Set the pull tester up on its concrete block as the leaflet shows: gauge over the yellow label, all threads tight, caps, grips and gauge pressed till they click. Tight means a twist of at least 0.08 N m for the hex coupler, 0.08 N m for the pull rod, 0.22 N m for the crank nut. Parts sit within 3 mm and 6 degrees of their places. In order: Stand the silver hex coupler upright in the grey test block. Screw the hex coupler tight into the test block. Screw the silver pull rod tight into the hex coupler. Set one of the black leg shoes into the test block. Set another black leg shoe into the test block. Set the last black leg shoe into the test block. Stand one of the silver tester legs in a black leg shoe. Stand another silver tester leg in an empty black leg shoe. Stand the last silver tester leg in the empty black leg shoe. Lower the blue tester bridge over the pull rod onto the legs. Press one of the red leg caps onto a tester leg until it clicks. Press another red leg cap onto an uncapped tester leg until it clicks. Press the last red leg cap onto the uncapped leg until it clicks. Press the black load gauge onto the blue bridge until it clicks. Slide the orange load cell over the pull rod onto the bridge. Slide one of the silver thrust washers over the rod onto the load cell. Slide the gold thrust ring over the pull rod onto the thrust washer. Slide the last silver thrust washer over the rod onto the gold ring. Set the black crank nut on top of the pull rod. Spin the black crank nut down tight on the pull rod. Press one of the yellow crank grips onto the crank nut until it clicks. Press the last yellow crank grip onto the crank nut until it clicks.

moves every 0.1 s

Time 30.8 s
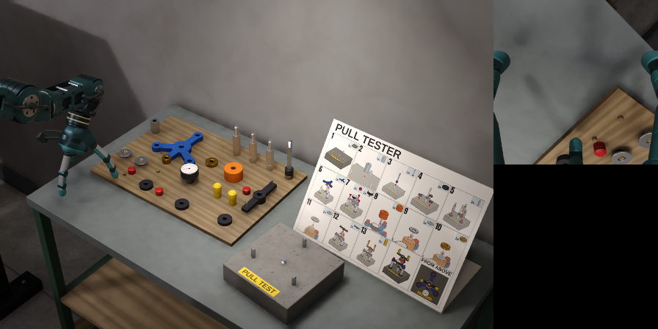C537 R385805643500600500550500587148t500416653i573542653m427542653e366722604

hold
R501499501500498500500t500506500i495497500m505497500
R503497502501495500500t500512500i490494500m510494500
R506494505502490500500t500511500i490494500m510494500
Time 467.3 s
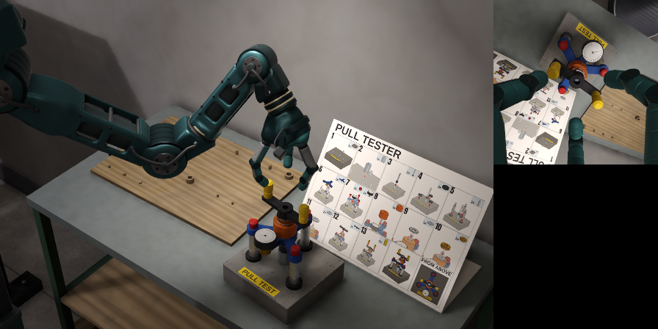C537 R516729544500600500423500564070t500457653i538522652m463521652e455717549

hold
hold
hold
hold
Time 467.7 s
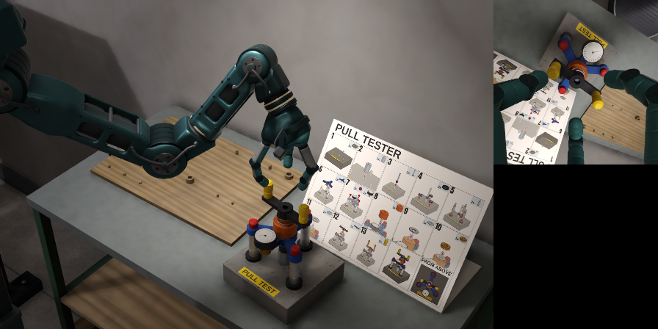C537 R516729544500600500423500564070t500457653i538522652m463521652e455717549

done
